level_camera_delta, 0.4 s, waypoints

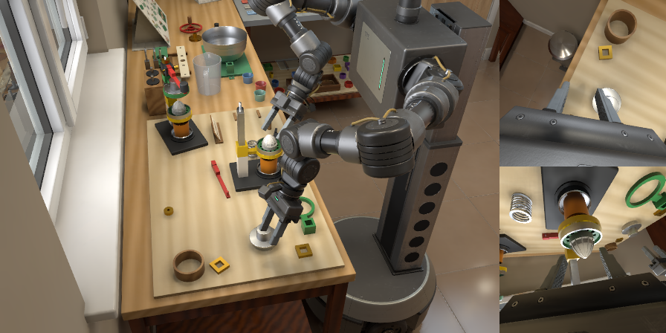R 58 867 1236, -55 69 -47, 64 -1 -77, 61. L 35 913 841, -36 90 -25, -41 8 91, 49. Base. Camera 1046, -1 63 77, 100 2 0

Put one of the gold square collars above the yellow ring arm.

R489478564474550463500 L402555502486475534500 B500500500
